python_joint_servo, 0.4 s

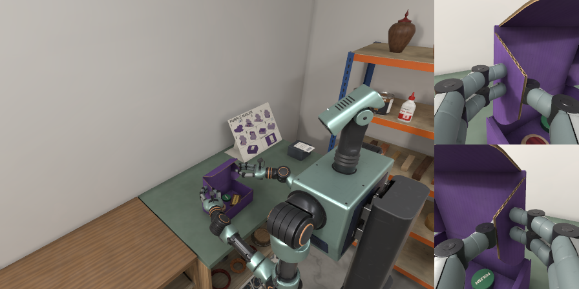R joints -1 0 106 66 -37 28, 606 -110 170, 84 55 -3, 55 -84 1, 2, tips 0 -9 145, 12 11 147, -12 10 146. L joints -4 -5 110 58 -34 30, 596 105 169, 88 -47 -3, -47 -88 0, 1, tips 0 10 145, 12 -8 146, -12 -7 145. Torso joints 754. Base. Camera -185 707 1008, 65 -56 -51, -67 -74 -4
right.servo_j([-0.015, 0.001, 1.857, 1.147, -0.643, 0.491])
right.gripper.move(0.002)
right.move_thumb(0.000, -0.009, 0.145)
right.move_index(0.012, 0.011, 0.147)
right.move_middle(-0.012, 0.010, 0.146)
left.servo_j([-0.077, -0.090, 1.914, 1.014, -0.593, 0.525])
left.gripper.move(0.001)
left.move_thumb(0.000, 0.010, 0.145)
left.move_index(0.012, -0.008, 0.146)
left.move_middle(-0.012, -0.007, 0.145)
torso.move(0.754)
base.move(0.000, 0.000, 0.000)

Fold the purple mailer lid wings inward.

right.servo_j([-0.156, -0.073, 1.940, 0.983, -0.624, 0.541])
right.gripper.move(0.000)
right.move_thumb(0.000, 0.004, 0.139)
right.move_index(0.012, -0.003, 0.142)
right.move_middle(-0.012, -0.003, 0.141)
left.servo_j([-0.172, -0.091, 1.952, 0.992, -0.645, 0.519])
left.gripper.move(0.000)
left.move_thumb(0.000, -0.002, 0.139)
left.move_index(0.012, 0.005, 0.141)
left.move_middle(-0.012, 0.003, 0.141)
